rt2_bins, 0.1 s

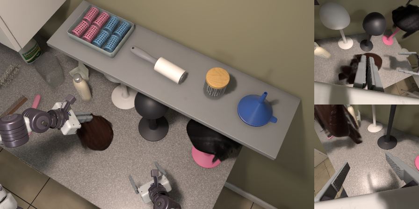R 474 -92 222, 41 67 -62, 85 -53 0, 104. L 524 157 389, 61 -33 -72, -47 -88 0, 7. Camera 242 -297 1473, 37 22 -90, 50 -87 -1

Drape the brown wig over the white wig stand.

0 128 128 128 128 128 128 0 128 128 128 128 128 128 241
